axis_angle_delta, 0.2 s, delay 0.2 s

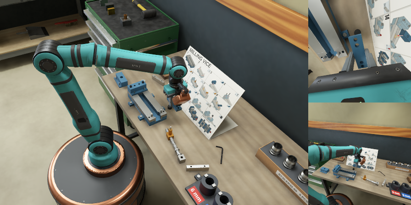R 437 -168 906, 0 -1 -100, 100 -7 0, 32. Camera -142 -941 1842, 36 62 -70, 87 -50 1

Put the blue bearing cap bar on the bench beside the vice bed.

position: 0.7 12.4 -2.4; rotation: 0.16 0.03 0.99 3.2; gripper: 2.2
